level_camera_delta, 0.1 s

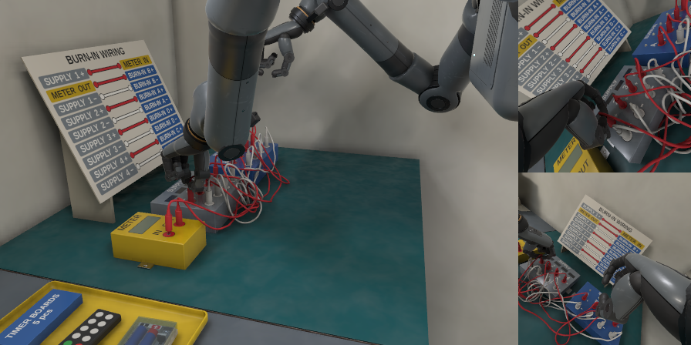R 18 163 1072, -13 98 -15, -99 -11 11, 7, tips 18 30 108, 25 63 109, 6 44 75, -13 40 67. L -138 349 840, -3 100 4, 72 5 -70, 0, tips 16 -38 106, 25 -54 108, 6 -45 63, -14 -43 56. Base. Camera 424, 0 35 94, 100 0 0

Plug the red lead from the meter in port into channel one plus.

R499501500500500500500t500500500i500499500m500500499r500500501 L500500500500500500500t501505502i501495501m500501507r500502506 B500500500
